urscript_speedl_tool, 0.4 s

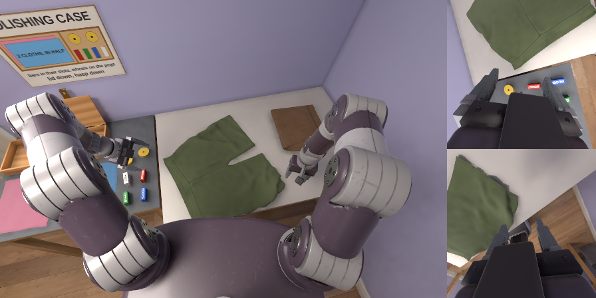R 303 817 375, 0 100 0, 96 0 -28, 60. L -336 757 435, 43 86 27, -22 39 -90, 94. Base. Head 0 58. Camera 1764, 0 85 53, 100 0 0

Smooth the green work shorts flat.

speedl(in_tool([0.004, -0.008, 0.080, 0.00, 0.00, 0.69]), a=5) # right
rq_move(92) # right
speedl(in_tool([0.000, 0.000, 0.000, 0.00, 0.00, 0.00]), a=5) # left
rq_move(0) # left
set_base([0.000, 0.000, 0.000])
set_head([0.00, 0.00])
